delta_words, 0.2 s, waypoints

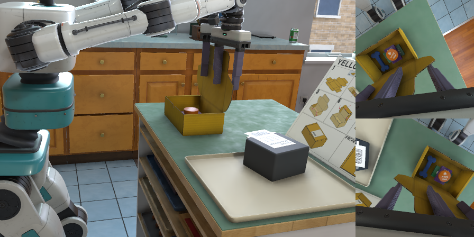R 167 268 1171, 0 100 0, -58 0 81, 72. L 111 267 1351, 1 100 0, 8 0 100, 72. Base. Camera 433, 2 32 95, 100 -6 0

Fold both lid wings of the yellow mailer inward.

R left 6 down 1 near 2 cw 7 close 15 L left 6 near 2 ccw 8 close 15 B500500500
